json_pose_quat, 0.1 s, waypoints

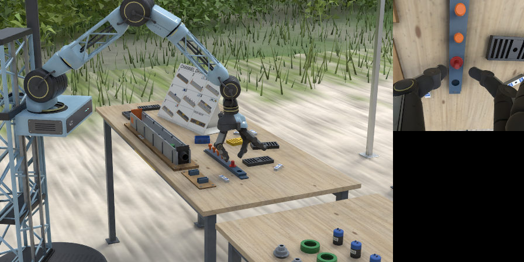R 814 29 69, 6 4 -100, 85 52 7, 38, tips 0 -32 176, 30 123 158, 0 29 178, -30 124 158. Base. Camera 1034 -2410 925, -14 94 -30, 99 15 0
{"arm": {"position": [0.814, 0.029, 0.069], "rotation": [0.017, 0.487, 0.872, 0.032], "gripper": 0.038, "thumb": [0.000, -0.032, 0.176], "index": [0.030, 0.123, 0.158], "middle": [0.000, 0.029, 0.178], "ring": [-0.030, 0.124, 0.158]}, "base": [0.000, 0.000, 0.000]}

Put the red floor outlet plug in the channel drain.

{"arm": {"position": [0.814, 0.029, 0.053], "rotation": [0.017, 0.486, 0.873, 0.032], "gripper": 0.029, "thumb": [0.000, -0.028, 0.176], "index": [0.030, 0.125, 0.156], "middle": [0.000, 0.024, 0.178], "ring": [-0.030, 0.125, 0.157]}, "base": [0.000, 0.000, 0.001]}
